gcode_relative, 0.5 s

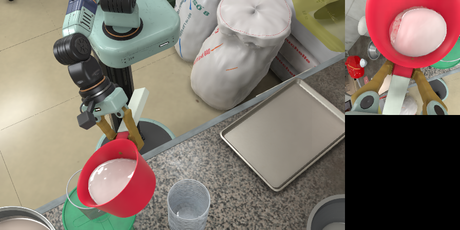R 468 -176 426, 62 13 -78, -57 -60 -55, 27. Camera 860 -296 1154, -47 27 -84, 50 86 0

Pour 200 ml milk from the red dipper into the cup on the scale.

G91 G1 X-10.1 Y-9.8 Z-5.3 A6.9 B-6.6 C-0.3 S0.0
